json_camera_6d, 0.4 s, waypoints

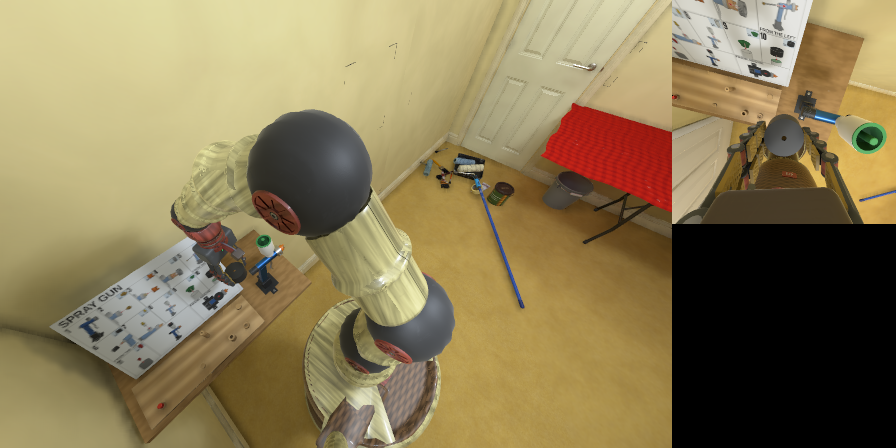R -313 143 741, -2 60 80, 43 -71 55, 56. Base. Camera 951, 0 -60 -80
{"arm": {"position": [-0.313, 0.143, 0.741], "rotation": [-0.903, -0.352, 0.246, 0.429, -0.715, 0.552], "gripper": 0.056}, "base": [0.000, 0.000, 0.000]}

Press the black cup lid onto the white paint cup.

{"arm": {"position": [-0.262, 0.043, 0.754], "rotation": [-0.837, -0.441, 0.324, 0.547, -0.668, 0.504], "gripper": 0.049}, "base": [0.000, 0.000, 0.000]}
